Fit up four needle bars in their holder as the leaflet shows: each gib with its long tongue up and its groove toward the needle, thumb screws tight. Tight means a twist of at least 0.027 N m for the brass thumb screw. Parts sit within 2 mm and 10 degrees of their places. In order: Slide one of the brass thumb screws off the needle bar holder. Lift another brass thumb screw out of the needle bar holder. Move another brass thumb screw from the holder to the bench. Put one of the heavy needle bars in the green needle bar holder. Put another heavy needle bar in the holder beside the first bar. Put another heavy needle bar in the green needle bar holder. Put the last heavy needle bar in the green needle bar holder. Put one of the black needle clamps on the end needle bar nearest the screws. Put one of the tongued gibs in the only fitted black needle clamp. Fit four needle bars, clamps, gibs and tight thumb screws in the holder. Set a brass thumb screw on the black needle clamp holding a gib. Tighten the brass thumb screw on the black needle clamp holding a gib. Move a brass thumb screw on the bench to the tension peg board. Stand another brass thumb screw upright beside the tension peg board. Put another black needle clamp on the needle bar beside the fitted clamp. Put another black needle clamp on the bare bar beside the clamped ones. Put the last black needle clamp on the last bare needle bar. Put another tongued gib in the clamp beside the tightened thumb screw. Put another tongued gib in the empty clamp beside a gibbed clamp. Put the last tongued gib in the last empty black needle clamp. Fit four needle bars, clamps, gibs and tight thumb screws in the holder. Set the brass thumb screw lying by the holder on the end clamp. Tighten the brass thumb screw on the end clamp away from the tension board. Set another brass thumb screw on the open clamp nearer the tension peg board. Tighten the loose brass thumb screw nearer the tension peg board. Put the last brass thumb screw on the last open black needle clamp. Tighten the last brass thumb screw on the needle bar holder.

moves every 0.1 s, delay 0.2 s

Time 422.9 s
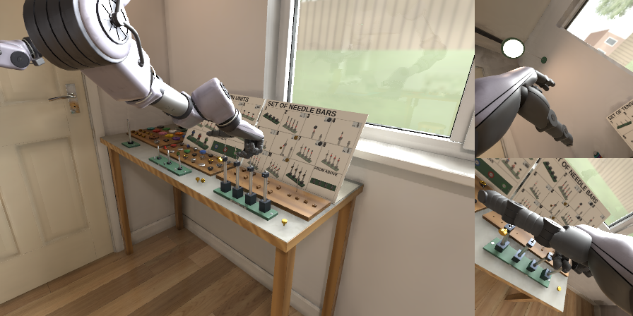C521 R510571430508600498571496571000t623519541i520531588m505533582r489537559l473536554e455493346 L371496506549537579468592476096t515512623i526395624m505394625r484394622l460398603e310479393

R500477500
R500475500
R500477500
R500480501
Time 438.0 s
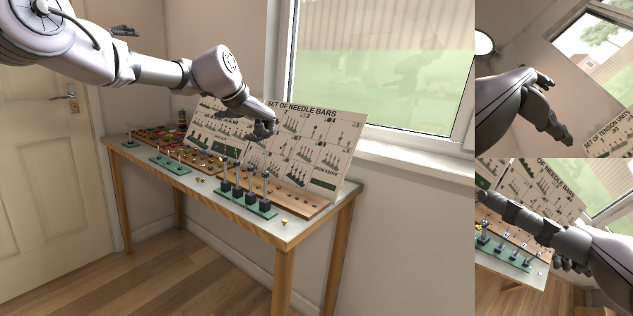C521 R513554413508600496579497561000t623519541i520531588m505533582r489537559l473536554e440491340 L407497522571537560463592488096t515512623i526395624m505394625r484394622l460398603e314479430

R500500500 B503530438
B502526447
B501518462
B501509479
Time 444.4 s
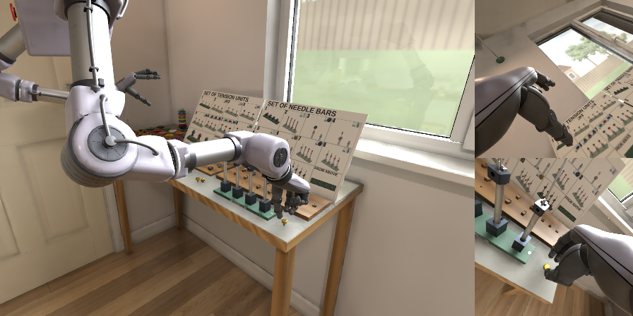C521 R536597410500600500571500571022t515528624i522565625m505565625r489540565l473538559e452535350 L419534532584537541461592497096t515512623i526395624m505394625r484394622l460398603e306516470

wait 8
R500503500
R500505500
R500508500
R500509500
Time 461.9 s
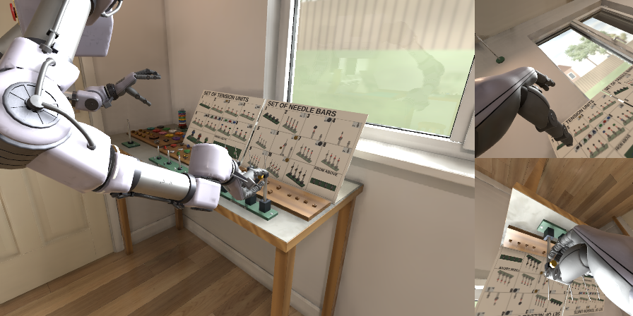C521 R520577419571500570476594525019t515530625i522564626m505564625r489540566l473538559e440519331 L419534532584537541461592497096t515512623i526395624m505394625r484394622l460398603e307516469

hold
R500500501
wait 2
R499499500
hold
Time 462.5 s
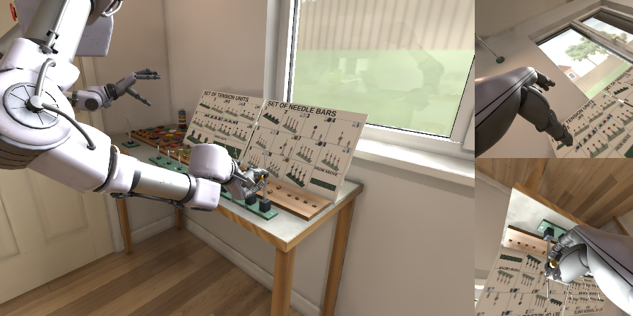C521 R520577419571500570476594525019t515530625i522564626m505564625r489540566l473538559e440519331 L419534532584537541461592497096t515512623i526395624m505394625r484394622l460398603e307516469

R500500500t500502500i500498500m500498500
Rt500506500i499494500m500495500
Rm500495500
Rt500503499i500498499m500499499
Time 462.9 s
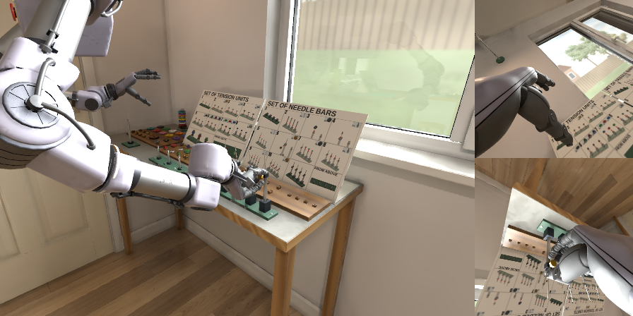C521 R520577419571500570476594525017t515531625i522563626m505563625r489540566l473538559e440519331 L419534532584537541461592497096t515512623i526395624m505394625r484394622l460398603e307516469

Rt501507498i500497499m500497499r500500499l500500499
Rt501510497i500495498m500495498r500500497l500500497
R500500500501500501500t501510497m500494498
R499501500507500507500t501510497i500495499r500500497
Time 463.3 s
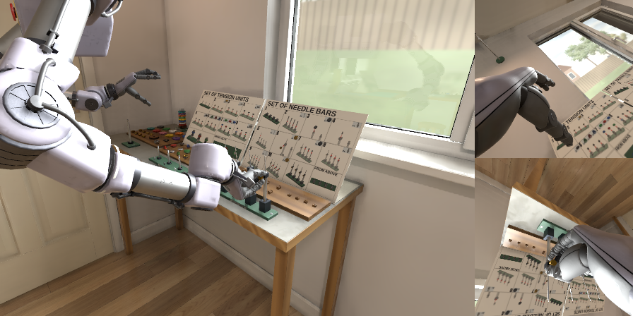C521 R520577419571500570476594525009t515535624i521559625m505560625r489540565l473538559e440519331 L419534532584537541461592497096t515512623i526395624m505394625r484394622l460398603e307516469

R499501500515500516500r500500497l500500498
R499501500525500527500l500500498
R500501500533500534500t501508497r500500497l500500498
R500501501538500539500t500507498i500497499m500496499l500501498
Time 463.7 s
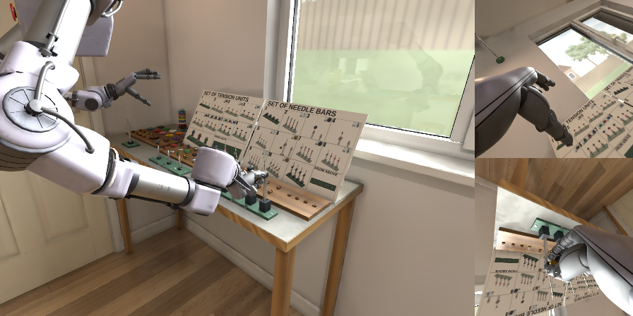C521 R520577420571500570462584538007t515536624i521557625m505559625r489540561l473538555e439520332 L419534532584537541461592497096t515512623i526395624m505394625r484394622l460398603e307516469

R499500501539500539500t500506498i500498499m500497499r500501497l500501498
R499500501540500540500l500501498
R499500501539500540500t501505498
R499500501538500540500r500501499l500501499
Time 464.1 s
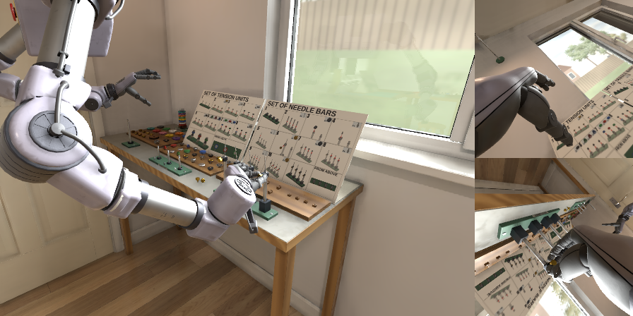C521 R520577420571500571431522569008t515536624i521558625m505560625r488541558l473539553e440528339 L419534532584537541461592497096t515512623i526395624m505394625r484394622l460398603e307516469

R499500501538500539500t501506498
R499500501538501539500t501509498i500496499m500495498
R499499501539501540500t501510498r500501500
R499499501538500539500r500501499
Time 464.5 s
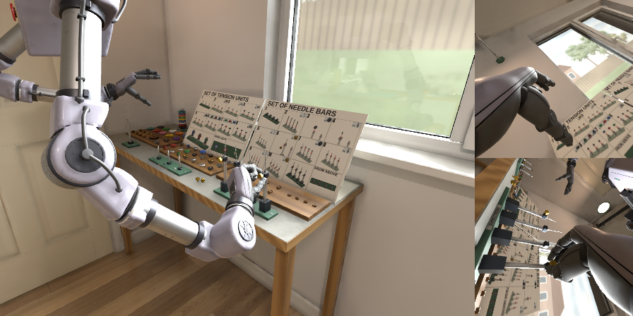C521 R520577420571500571441445559008t515536624i521558625m505559625r488542557l472540552e440540355 L419534532583537541461592497096t515512623i526395624m505394625r484394622l460398603e307516469

R500499501538500539500
R500499501539501540500t501507498i500497499m500496499l500500499
R499499500539501541500t501505498i500498499m500497499r500500501
R499499500539500541500t500503499m500498499r500499502l500500501
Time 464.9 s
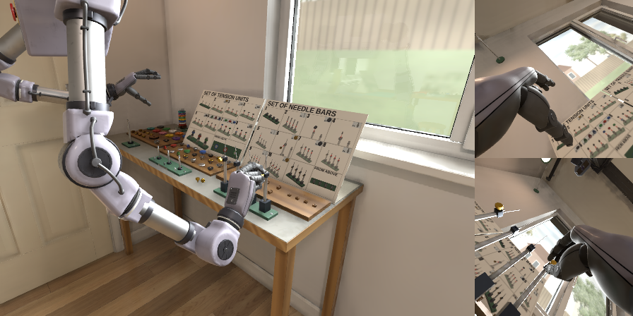C521 R519577420570500571486402514007t515536624i521557625m505559625r488543556l472540551e436547370 L419534532583537541461592497096t515512623i526395624m505394625r484394622l460398603e307516469

R500499499537500539500t500502499i500499500r500499503l500499503
R501499499538501541500t500503499r500499503
R500499499538501541500t501505499m500497499l500499502
R500499499535501537500i500498499
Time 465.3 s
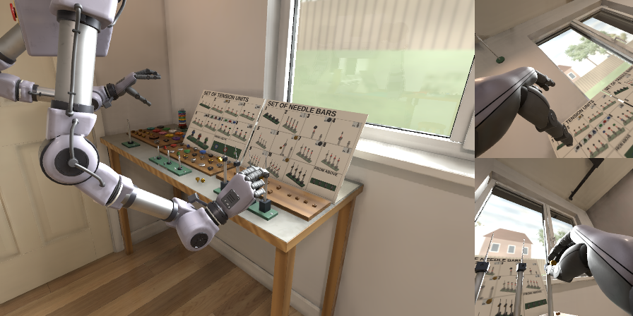C521 R520577420571499571541419459009t515535624i521558625m505559625r488542558l472539553e423547376 L419534532584537541461592497096t515512623i526395624m505394625r484394622l460398603e307516469

R500499499532500534500
R500499499528500530500t500504499
R500499499524500526500i500499500m500498499
R500499500523499524500
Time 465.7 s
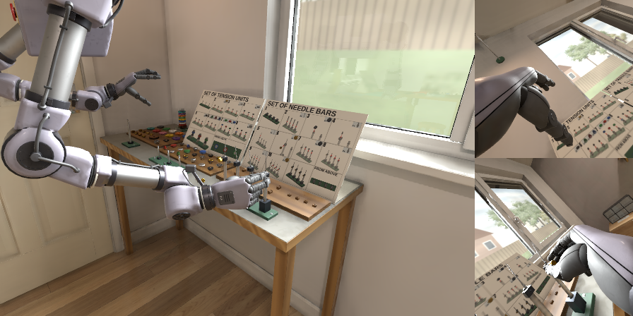C521 R520576420571499570568477430008t515535624i521558625m505559625r488542560l473539554e408543375 L419534532584537541461592497096t515512623i526395624m505394625r484394622l460398603e307516469

R500499500522499523500t501503499r500499501l500500501
R501500500522499524500
R501500500524498526500m500498499
R501500499524498527500t500503499r500500501
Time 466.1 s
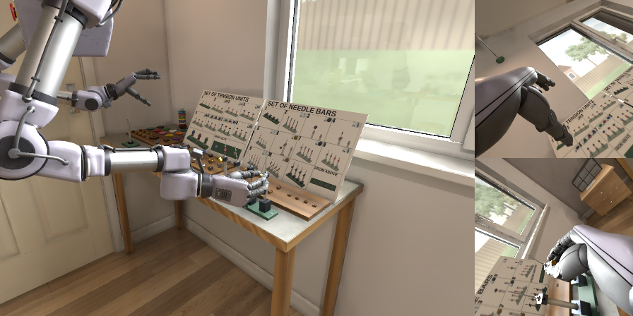C521 R520576420572499569567525431009t515535624i521558625m505560625r488541560l473539555e409538362 L419534532584537541461592497096t515512623i526395624m505394625r484394622l460398603e307516470

R500500499523498525500t500504499
R500500499520499522500i500498499
R501501499513499514500t501505499m500497499r500500499
R501500499504499506500l500500499
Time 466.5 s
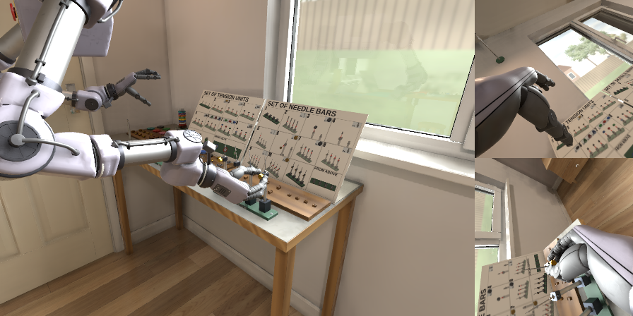C521 R520576420571499570551569449009t515535624i521558625m505560625r489541561l473539555e424531344 L419534532584537541461592497096t515512623i526395624m505394625r484394622l460398603e306516470

hold
Rr500501499
R501501499500500500500
Rt500504499
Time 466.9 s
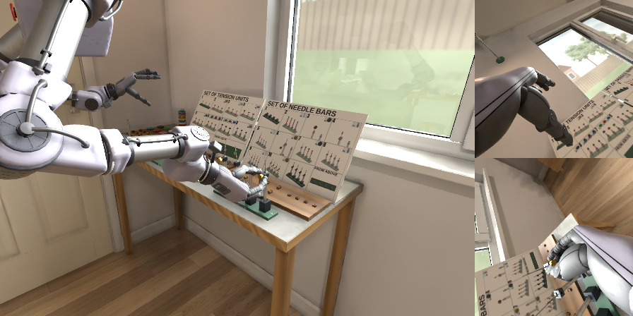C521 R520576420571500570545577454008t515535624i521558625m505560625r488541560l473539554e431527338 L419534532584537541461592497096t515512623i526395624m505394625r484394622l460398603e307516469

R500500500t500503499m500498499
Rt500501500i500499500m500499500
Rt500499500i500501500m500501500
hold
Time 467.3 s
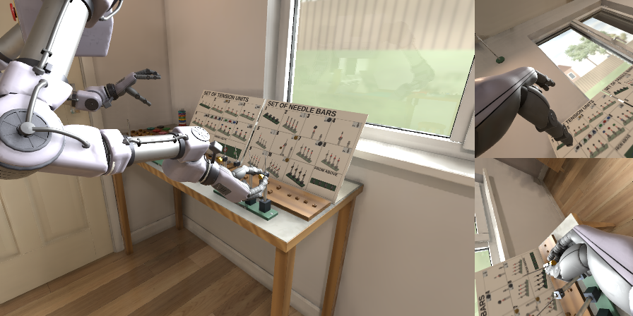C521 R520576420571500570545577454008t515535624i521558625m505559625r488542559l473539554e431527338 L419534532584537541461592497096t515512623i526395624m505394625r484394622l460398603e307516469

Rt500499500i500502500m500502500
Rt500499500i500502500
Rt500496500i500504500m500504500
Rr500499501l500500501
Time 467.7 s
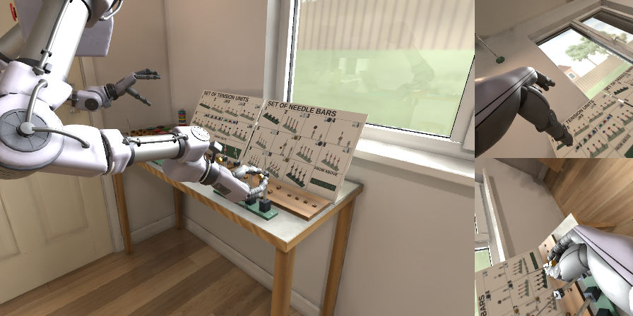C521 R520576420571500570545577454012t515534625i522559625m505561626r488542559l473539554e431527338 L419534532584537541461592497096t515512623i526395624m505394625r484394622l460398603e307516469

Ri500503500r500499504l500499503
Rr500499505l500499504
R500500500497500497500r500499504
R500500500490500489500r500499503l500500502
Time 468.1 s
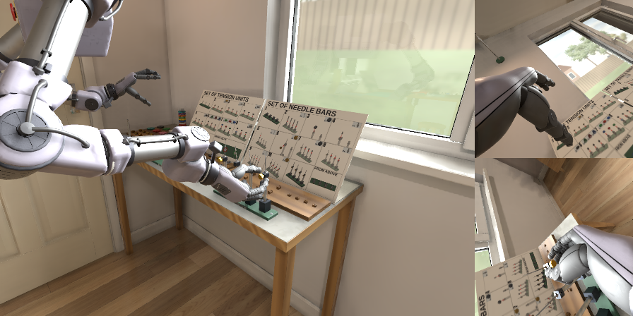C521 R520576420571500570545577454019t515530625i522563625m505565626r489541562l473538556e431527338 L419534532584537541461592497096t515512623i526395624m505394625r484394622l460398603e307516469

R499500500483500482500
R499500501478500477500r500500501l500500501
R499500500475500474500
R499500500475501474500
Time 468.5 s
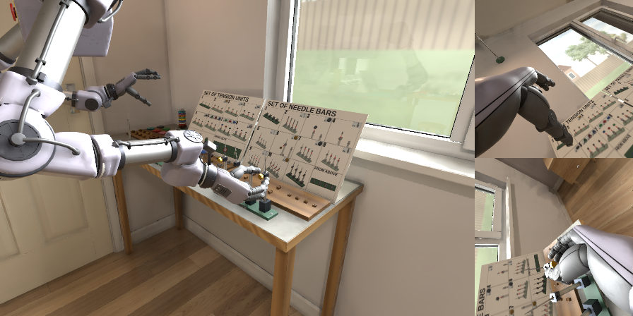C521 R520576419571500571557559443019t515530625i522564625m505565626r489540566l473538559e425531343 L419534532584537541461592497096t515512623i526395624m505394625r484394622l460398603e307516469

R499500500477501475500
R499500501478501476500
R499500501478501477500
R499501501475501474500
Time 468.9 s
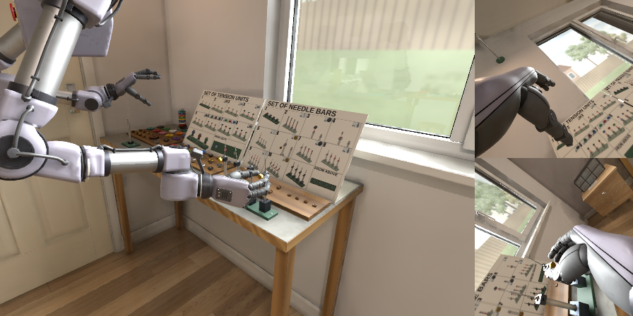C521 R520576419570500571570512430019t515530625i522564625m505565626r489540566l473538559e410538360 L419534532583537541461592497096t515512623i526395624m505394625r484394622l460398603e307516469

R499500501472501471500
R499500503471500469500
R499500502467500464500
R499500501464500461500
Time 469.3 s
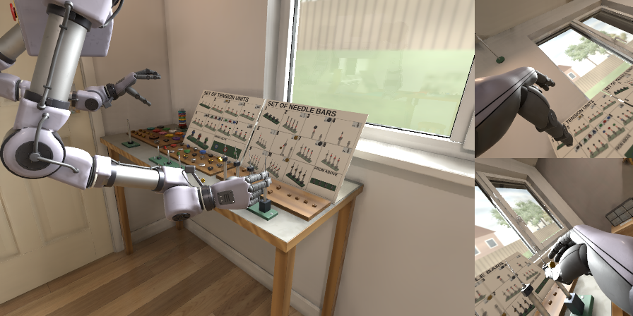C521 R520576420571501570564459435019t515530625i522564625m505565626r489540566l473538559e408543374 L419534532583537541461592497096t515512623i526395624m505394625r484394622l460398603e307516469

R500501501462500459500
R500501500462499460500
R501501500461499460500
R501501499461499460500
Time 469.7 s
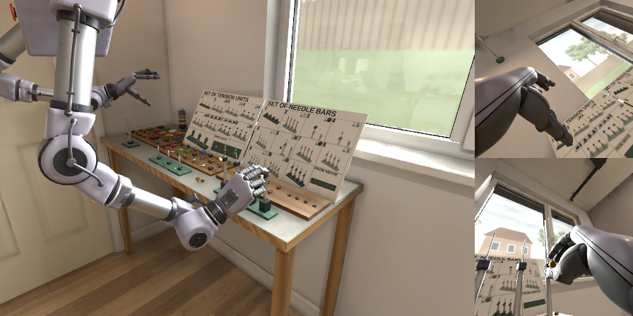C521 R519577420571500570527407473019t515530625i522564625m505565626r489540566l473538559e422547376 L419534532584537541461592497096t515512623i526395624m505394625r484394622l460398603e307516469

R501501499462499459500
R501501498462499460500
R501501498461499459500
R501500498461499460500
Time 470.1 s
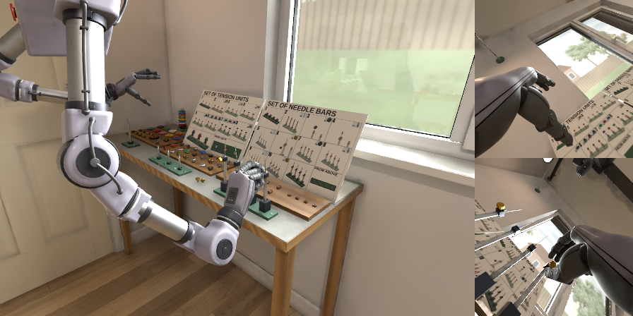C521 R519577421571500570471409529019t515530625i522564625m505565626r489540566l473538559e435547370 L419534532584537541461592497096t515512623i526395624m505394625r484394622l460398603e307516469

R501500498461500460500
R501500498461500460500
R500500498462499460500
R500499498461499460500
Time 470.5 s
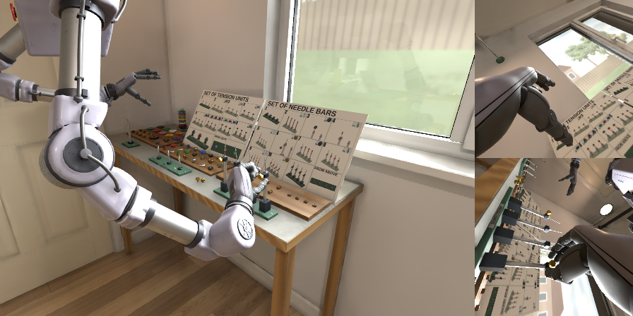C521 R520578420572500570434466567019t515530625i522564625m505565626r489540566l473538559e440540355 L419534532584537540461592497096t515512623i526395624m505394625r484394622l460398603e306516470

R501499498461500460500
R501499499461500460500
R500499499461499460500
R500498499463499463500
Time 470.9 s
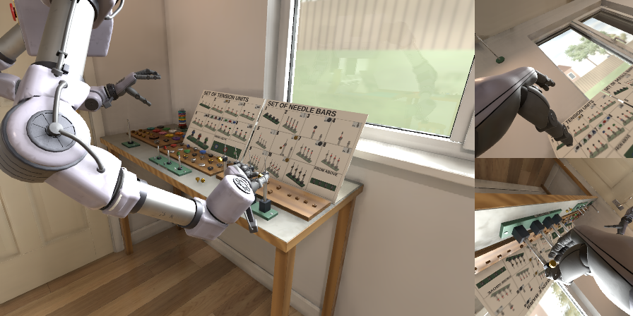C521 R520578420571500570437544564019t515530625i522564625m505565626r489540566l473538559e439528339 L419534532584537540461592497096t515512623i526395624m505394625r484394622l460398603e306516470

R500498499471500471500
R500498500480501479500
R500499500490500489500
hold
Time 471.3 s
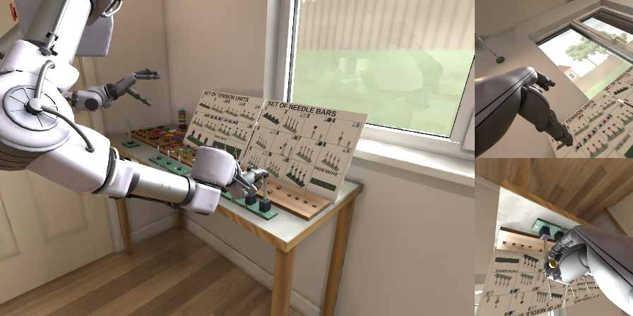C521 R520577419571500570471591529019t515530625i522564625m505565626r489540566l473538559e439520331 L419534532584537541461592497096t515512623i526395624m505394625r484394622l460398603e307516469

hold
hold
Rt500503500i500499501m500497500
Rt500506500i500496501m500494500
Ri500495500
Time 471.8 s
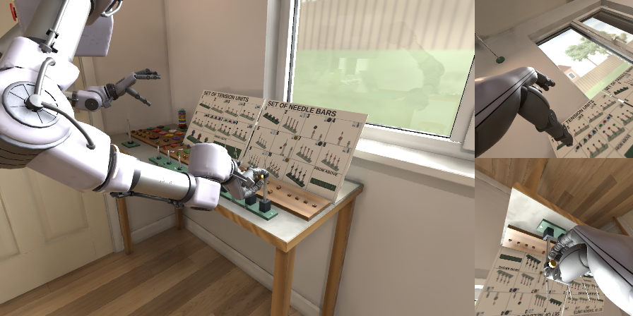C521 R520577419571500571476594524019t515530625i522564625m505565626r489540566l473538559e440519331 L419534532584537541461592497096t515512623i526395624m505394625r484394622l460398603e307516469

Rt501504499i500497499m500498499
Rt501508497i500496498m500496498r500500498l500500499
Rr500500497l500500497
R500500500502500502500t501509498i500495499m500495499r500500497
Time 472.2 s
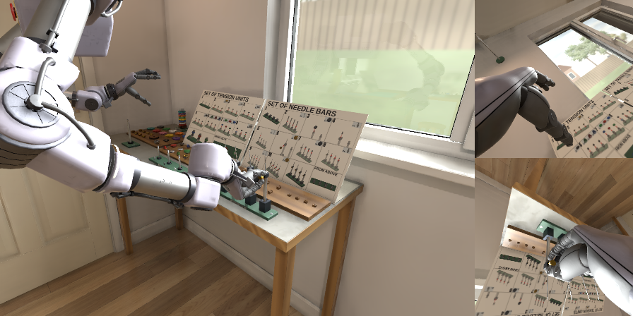C521 R520577419571500571476594524010t515535624i522560625m505560625r489540566l473538559e440519331 L419534532584537541461592497096t515512623i526395624m505394625r484394622l460398603e307516469

R500501500509500510500t501509498m500495498r500500497
R499501500518500519500r500500497l500500498
R499501500528500529500m500496498r500500497l500500498
R500501500535500536500t500508498i500497499m500497499r500500497l500500498
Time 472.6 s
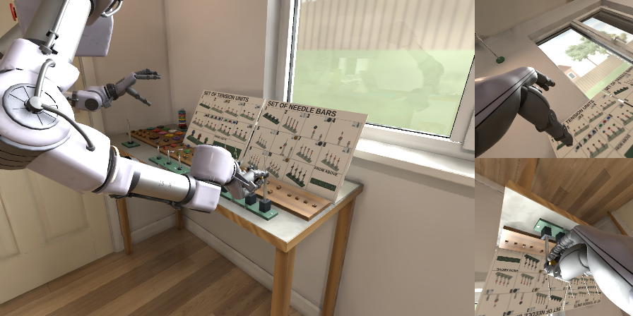C521 R520577419571500571467589532008t515536624i521558625m505559625r489540562l473538556e439520331 L419534532584537541461592497096t515512623i526395624m505394625r484394622l460398603e307516469

R500501500539501540500t500506498i500498499m500498499r500501497l500501498
R500500501539501540500t500505498i500499499
R499500501540500540500t501504499m500498499r500502499
R499500501539500539500r500501501
